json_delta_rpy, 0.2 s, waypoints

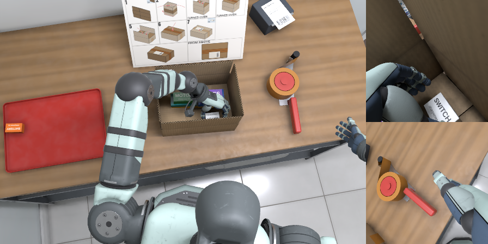R 439 -333 221, 31 88 -36, 43 -46 -77, 24, tips 46 87 62, 22 120 82, 4 127 88, -15 121 82. L 459 9 56, -32 -8 -95, -26 97 1, 61, tips 13 -2 104, 18 -76 105, 3 -76 106, -11 -81 102. Base. Camera 110 62 1222, 25 4 -97, 18 -98 1

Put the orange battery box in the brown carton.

{"right": {"position": {"x": -0.5, "y": 0.0, "z": 0.2}, "rotation": {"roll": 0.0, "pitch": -0.1, "yaw": 0.0}, "thumb": {"thumb_x": 0.3, "thumb_y": 0.3, "thumb_z": 0.2}, "index": {"index_x": 0.4, "index_y": -0.7, "index_z": 0.7}, "middle": {"middle_x": 0.0, "middle_y": 1.8, "middle_z": -2.7}, "ring": {"ring_x": 0.1, "ring_y": 0.0, "ring_z": 0.0}}, "left": {"position": {"x": -1.0, "y": -1.4, "z": 51.4}, "rotation": {"roll": 0.0, "pitch": 0.1, "yaw": -0.1}, "thumb": {"thumb_x": -0.1, "thumb_y": 0.7, "thumb_z": 0.0}, "index": {"index_x": -0.1, "index_y": 0.4, "index_z": 0.0}, "middle": {"middle_x": 0.1, "middle_y": 0.5, "middle_z": 0.0}, "ring": {"ring_x": 0.0, "ring_y": 3.7, "ring_z": 0.0}}, "base": {"forward": -0.2, "left": -0.1, "turn_left": 0.0}}
